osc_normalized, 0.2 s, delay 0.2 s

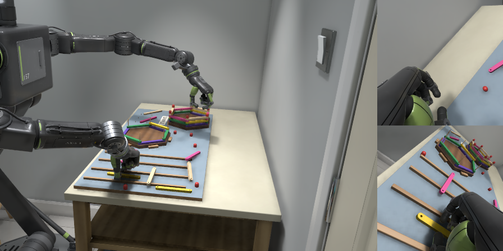R 459 -156 13, 0 7 -100, 5 100 7, 8, tips 17 30 106, 18 64 108, 7 44 74, -10 40 66, -22 39 60. L 673 237 139, -4 -11 -99, -93 37 0, 8, tips 17 -30 107, 18 -64 108, 6 -44 74, -10 -40 66, -21 -39 60. Base. Camera 760 -1135 557, -9 94 -34, 99 11 5

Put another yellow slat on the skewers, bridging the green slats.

[0.000, 0.000, 0.000, 0.000, 0.000, 0.000, 1.00, 0.000, 0.000, 0.000, 0.004, -0.024, 0.001, 0.000, 0.000, 0.000, 0.000, 0.000, 0.000, 0.000, 0.000, 0.000, 0.000, 0.000, 0.000, 0.000, 0.000, 0.000, 0.83, 0.000, 0.000, 0.000, 0.000, 0.000, 0.000, 0.000, 0.000, 0.000, 0.000, 0.000, 0.000, 0.000, 0.000, 0.000, 0.000, 0.000, 0.000]
